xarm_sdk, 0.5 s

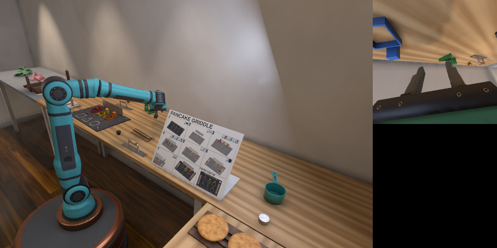R 700 -76 91, 53 54 -66, -71 70 1, 48. Base. Camera -375 -1085 695, 74 52 -43, 58 -81 3
arm.set_servo_cartesian([700.3, -76.1, 91.2, 179.3, 49.0, -135.2])
arm.set_gripper_position(369)
base.move(0.0, 0.0, 0.0)

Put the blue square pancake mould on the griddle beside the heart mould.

arm.set_servo_cartesian([749.7, -159.5, 83.8, 180.1, 49.1, -144.4])
base.move(0.0, 0.1, 0.0)
